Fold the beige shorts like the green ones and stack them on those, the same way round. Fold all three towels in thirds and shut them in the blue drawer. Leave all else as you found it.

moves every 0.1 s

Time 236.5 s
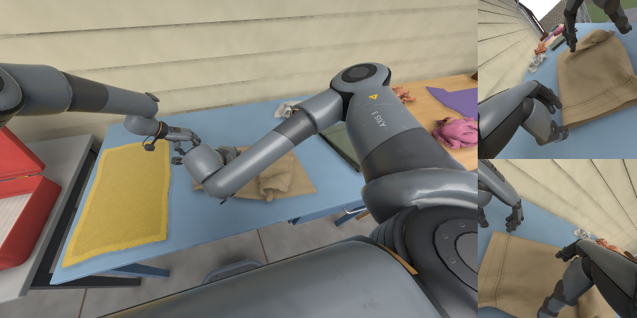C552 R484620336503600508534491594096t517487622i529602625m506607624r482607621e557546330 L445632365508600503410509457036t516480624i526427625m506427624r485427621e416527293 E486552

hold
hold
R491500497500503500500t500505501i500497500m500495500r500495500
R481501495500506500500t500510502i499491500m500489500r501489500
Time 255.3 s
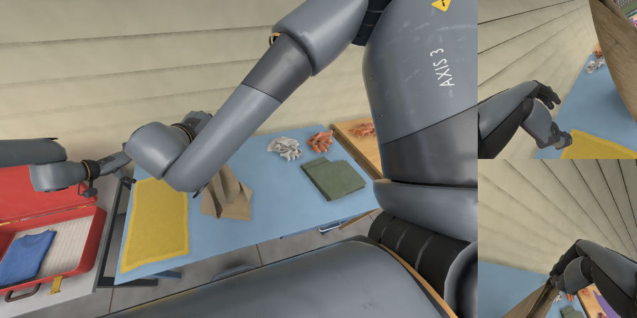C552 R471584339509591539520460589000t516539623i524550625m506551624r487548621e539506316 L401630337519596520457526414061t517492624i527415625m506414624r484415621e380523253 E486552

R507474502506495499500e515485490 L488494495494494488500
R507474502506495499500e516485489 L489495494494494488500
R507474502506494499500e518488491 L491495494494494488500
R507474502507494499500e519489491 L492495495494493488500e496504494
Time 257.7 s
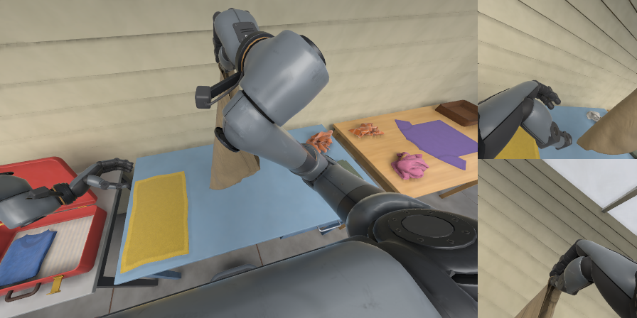C552 R490535347472564572479423560000t516539623i524549624m506551624r487548621e552600313 L402618325585547526526506404061t517492624i527415625m506414624r484415621e373534234 E486552

R512484504507493501500e433533460 L512497494498494488500e498506490
R509488503505495500500e443516467 L510497495499495491500
R506492502504497500500e463506478 L507498497499497494500
Re484502490
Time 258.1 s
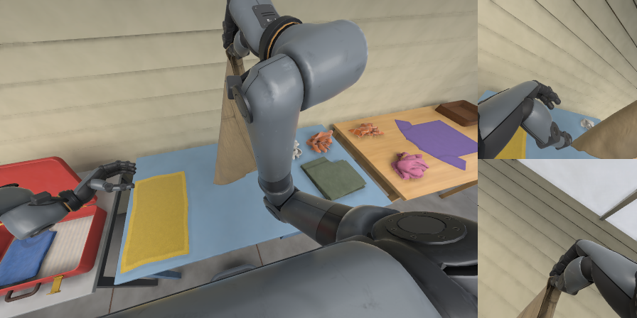C552 R494529349466558574475419553000t516539623i524549624m506551624r487548621e528609298 L406617323588535532534500406061t517492624i527415625m506414624r484415621e373535231 E486552

hold
R500499500500500500500 L501500500
hold
hold
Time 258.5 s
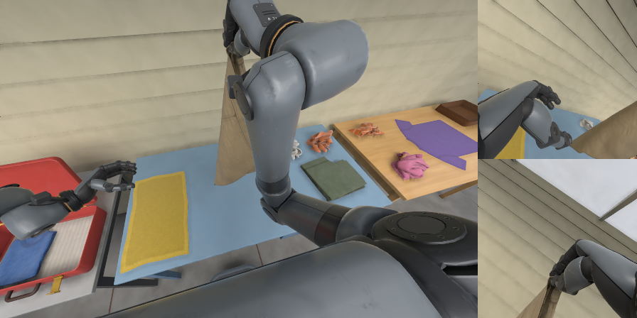C552 R494529349466558574475419552000t516539623i524549624m506551624r487548621e527609298 L407617323588534531534500406061t517492624i527415625m506414624r484415621e372535231 E486552

hold
hold
hold
hold
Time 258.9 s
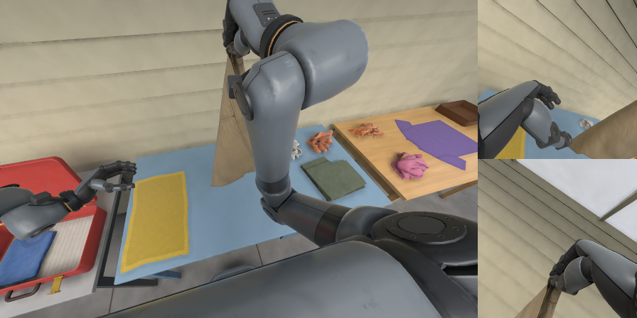C552 R494529349466558574475418552000t516539623i524549624m506551624r487548621e527609298 L407617323588534531534500406061t517492624i527415625m506414624r484415621e373535231 E486552

hold
hold
hold
L501500499
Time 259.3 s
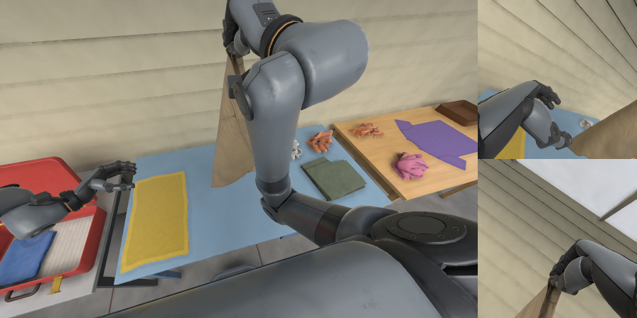C552 R494529349466558574475418552000t516539623i524549624m506551624r487548621e527609298 L406617323588534531534500406061t517492624i527415625m506414624r484415621e372535231 E486552

hold
hold
hold
hold
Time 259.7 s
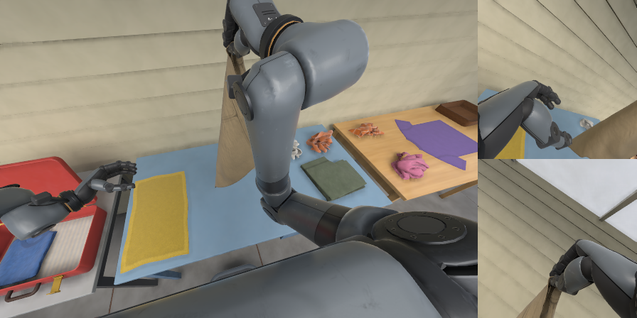C552 R494529349466558574475418552000t516539623i524549624m506551624r487548621e527609298 L407617323588534531534500406061t517492624i527415625m506414624r484415621e372535231 E486552

hold
hold
hold
hold
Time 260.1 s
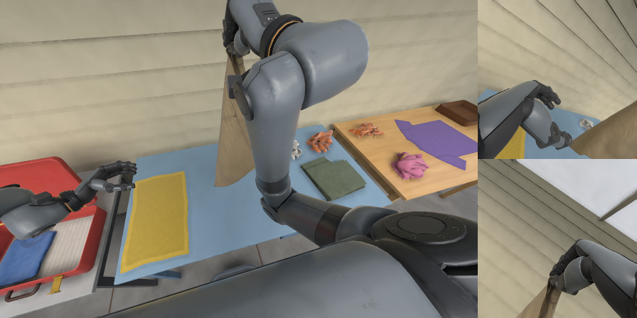C552 R494529349466558574475418552000t516539623i524549624m506551624r487548621e527609298 L407617323588534531534500406061t517492624i527415625m506414624r484415621e372535231 E486552

hold
hold
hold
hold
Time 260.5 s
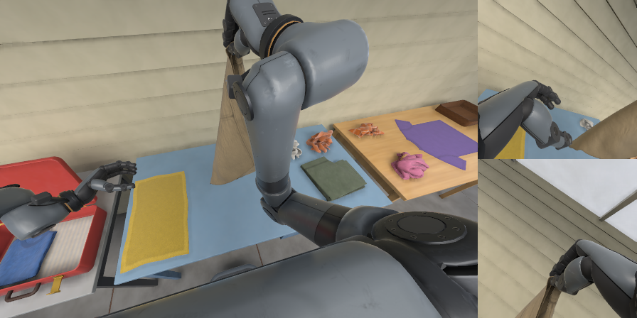C552 R494529349466558574475418552000t516539623i524549624m506551624r487548621e527609298 L407617323588534531534500406061t517492624i527415625m506414624r484415621e372535231 E486552

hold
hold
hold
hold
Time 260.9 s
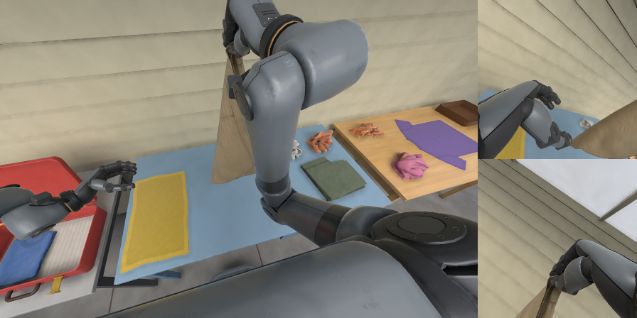C552 R494529349466558574475418552000t516539623i524549624m506551624r487548621e527609298 L407617323588534531534500406061t517492624i527415625m506414624r484415621e372535231 E486552

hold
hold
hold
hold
